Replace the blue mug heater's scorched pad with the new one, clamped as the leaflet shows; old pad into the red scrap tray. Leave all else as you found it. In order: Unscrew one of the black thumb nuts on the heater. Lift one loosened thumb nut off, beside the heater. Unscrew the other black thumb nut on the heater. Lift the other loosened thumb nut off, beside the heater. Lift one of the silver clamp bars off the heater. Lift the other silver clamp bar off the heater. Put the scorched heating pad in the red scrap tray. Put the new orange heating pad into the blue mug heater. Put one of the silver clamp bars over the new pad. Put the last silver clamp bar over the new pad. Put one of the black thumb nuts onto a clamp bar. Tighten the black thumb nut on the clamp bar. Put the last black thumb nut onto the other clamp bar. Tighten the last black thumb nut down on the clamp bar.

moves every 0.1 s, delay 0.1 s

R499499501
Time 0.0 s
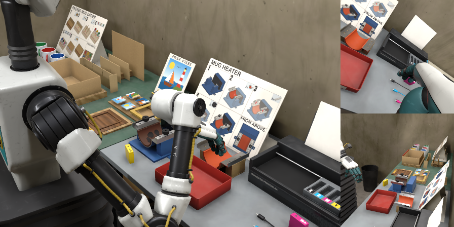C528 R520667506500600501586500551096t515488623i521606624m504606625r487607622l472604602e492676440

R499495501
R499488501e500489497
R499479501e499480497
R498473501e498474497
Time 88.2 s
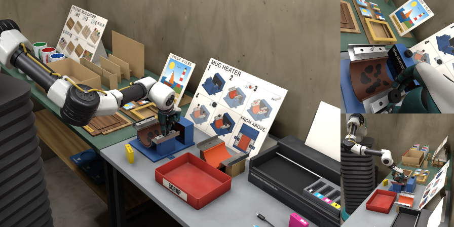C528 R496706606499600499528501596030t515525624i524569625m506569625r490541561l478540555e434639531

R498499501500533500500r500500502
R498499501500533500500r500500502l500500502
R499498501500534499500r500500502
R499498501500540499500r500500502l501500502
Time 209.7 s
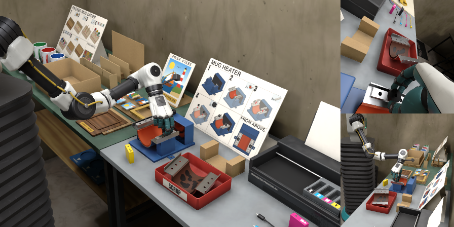C528 R496707606500600501533501406019t516529624i524564625m506564624r490543556l478541551e422666583

Ri500501500m500501500
hold
hold
R499498500500478500500t501498500i500502500m500502500
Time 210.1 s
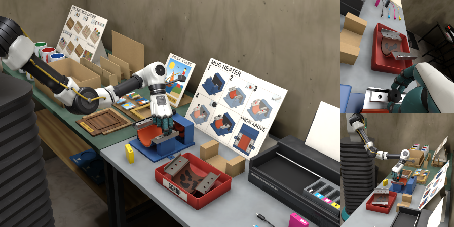C528 R496706606500600500524500403023t515527624i524565625m506566624r490543556l478541551e423664586

R499498500500454500500t501497500i500503500m500503500
R498498498500441499500t500497500m500503500
R498497498500441499500m500501500r500498502l500499502
R499498499500440500500t499499500i500501500m500501501r500499504l500499503
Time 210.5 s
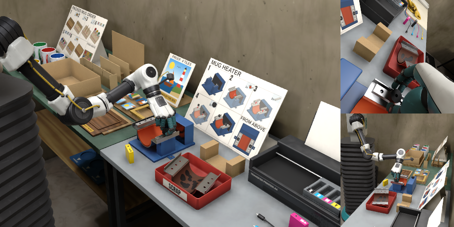C528 R496706607500600500568500426028t516525624i524568625m506568624r490543556l478541551e418670573

R499498501500440500500r500498507l501497504
R499498501501441500500l501499505
R499498501501441500500i500501500r500500504
R499498501501442500500r500500502l500500503
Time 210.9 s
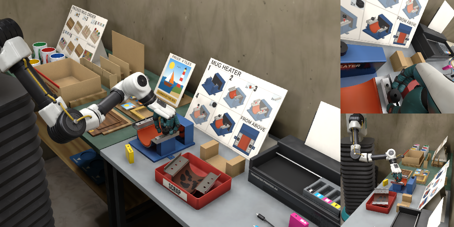C528 R496707606500600499600500500030t515524624i524569625m506569625r490541562l479539556e419666545

R499498501501446500500r500500502
R499498501501454500500l500500502
R500497501501462501500
R501498500501466501500r500499501
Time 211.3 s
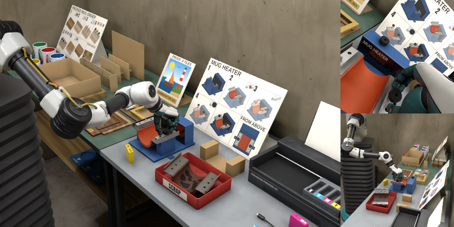C528 R496707606500600499572500569030t515524624i524570625m506569625r490541565l479539559e429646527

R501498500501467501500
R501498500501468500500
R501497500500467500500
R500497500500467500500
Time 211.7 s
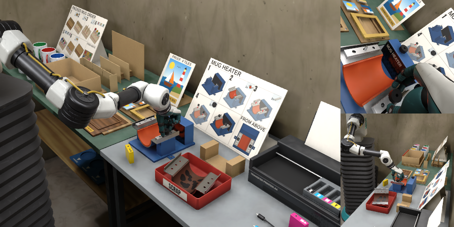C528 R496707606500600500533500594030t515524624i524570625m506569625r490540566l479539560e434639528

R499498501500464500500
R499498501500460500500
R499498501500455500500t500503500i500497500m500497500
R499498501500455500500t500505499i500499500m500498499
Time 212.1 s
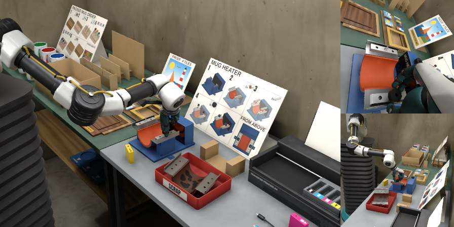C528 R497707606500600500484500599030t515524624i524570625m506569625r490540566l479539560e438644540

R499499501500456500500t500502500i500498500m500498500
R498498501499460500500t500505499i500499500m500498499
R496497501499475501500t500498500i500501500m500501500
Rt500507498i499497499m500497499r500500499l500500499
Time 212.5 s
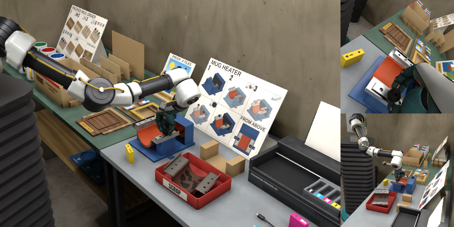C528 R497707607500600502430499572025t515528624i524568625m506567625r490540566l479539560e442646565

Rt501515496i499493498m500494498r500500497l501500497
R498498498499500499500i499494499
Rt502519495i499493499m500494498r500500497
R497498499499504499500i499492498r500500497l501500497
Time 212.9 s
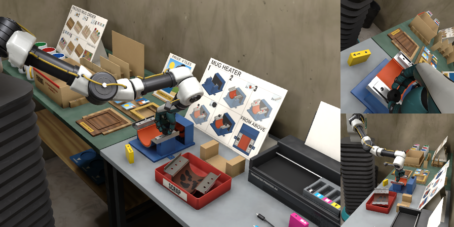C528 R497707607500600501425499566020t515529623i523566624m506564624r490540563l479539557e443645570

R498498499499519499500t502519494i499491498m500493498
R498499499499533500500i499491498r500500497
R498498498500542500500r500500497l500500498
R498498499500545500500l500500498
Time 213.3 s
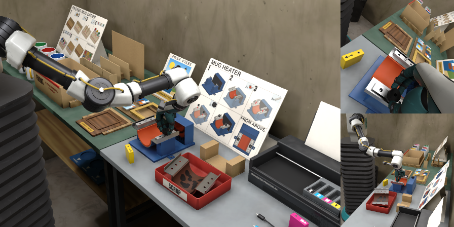C528 R497707606500600499442501581019t514530624i523565625m506563624r491540560l480539555e441647559

R498498499500546500500
R497499500501542500500t505518494i499491497r499501498l500501499
R497499500501538499500
R498499501500535499500
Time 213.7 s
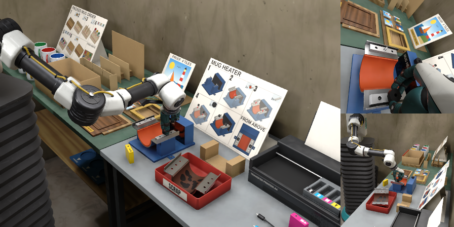C528 R497706606499600499499501600019t513531623i523565625m506563624r490540558l479540553e437642536

R498499501500534499500t506518494r500502499l500501499
R498498501500533500500
R498498501500533500500
R498498502500533499500
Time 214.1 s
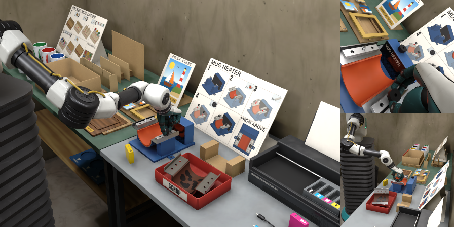C528 R497706606499600499545501589019t513531623i524565625m506563624r490542556l478541551e434639527

R498498501500538499500
R498498501500544499500
R499498502500551499500t507518494i498490497r500501499l500501500
R499498502500556499500
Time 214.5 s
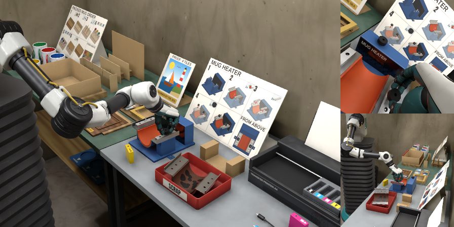C528 R496707606499600500583501556019t514531623i524566625m506563624r490542556l478541551e427650528

R499498502499560499500
R500498502499560500500
R500498502499561500500
R500498502499561500500
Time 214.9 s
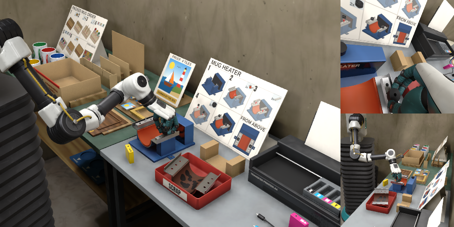C528 R496707606499600501598501479019t516530624i523566625m506562624r490543556l478542551e417669551

R500498502498561500500
R500498501498560500500
R500498501498553499500t502512497i499493499m500497499
R500498500499533499500t501503500i500498500m500499500
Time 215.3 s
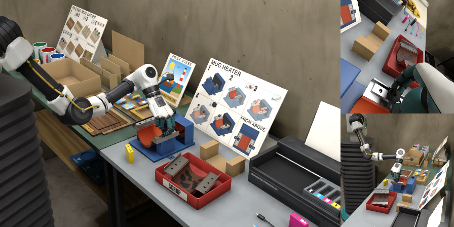C528 R496707606499600501550501413019t516530624i523565625m506562624r490543556l478542551e420668579

R500498500t500499500i500501500m500501500
hold
hold
hold
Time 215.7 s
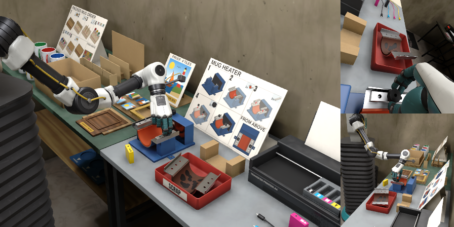C528 R496707606500600500523500403022t515528624i523567625m506564624r490543556l478542551e423664586

R500498500500477500500t502499500i500502500m500502500
R500498500500454500500t502498500i500503500m500503500
R499498499500441500500m500503500
R498497499500441500500i500499500
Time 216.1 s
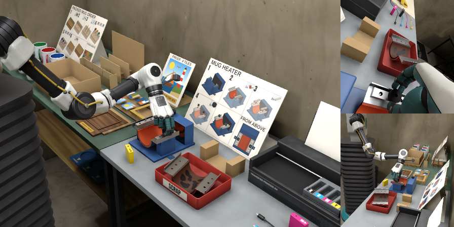C528 R497707607500600500551500414025t516527624i523568625m506566624r490543556l478542551e420668579

R498498499500440499500t499498500i500499500r500499502l500499501
R499498500500440499500
R499498500501440500500m500501500l500500503
R499498501501441501500i500501500m500502501r500499505l500499503
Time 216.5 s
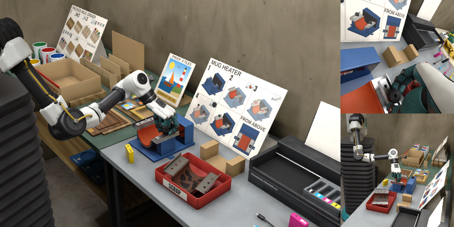C528 R496707606500600499598500481028t516525624i523568625m506568624r490542557l478541552e417669552

R498498501501444501500l500499504
R499498501501447500500l501497504
R500498501501454500500t499499500r500500502l501499504
R500498500501461501500r500500502l501499503
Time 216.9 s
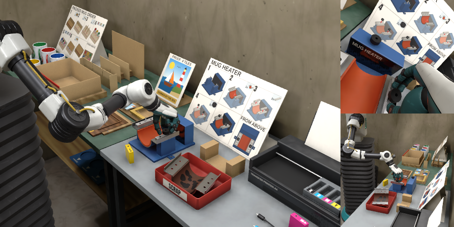C528 R496707606500600499582501557030t516524624i523569625m506569625r490541562l478540556e426651529

R500498500501466501500
R501498500501467501500r500500502
R502498500500467500500r500500502
R501498500500468500500
